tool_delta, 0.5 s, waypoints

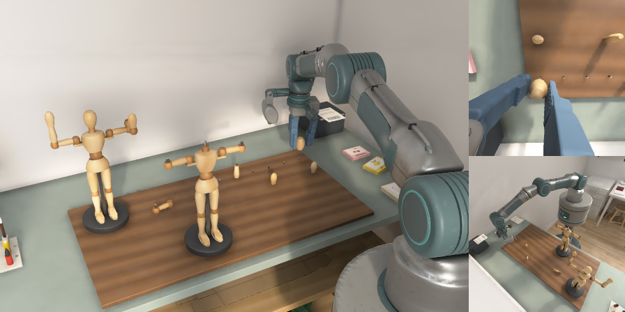R 189 771 1367, 0 100 0, -99 -1 -15, 29. Camera 844, 0 51 86, 100 0 0

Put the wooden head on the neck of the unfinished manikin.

R560552452500500438496
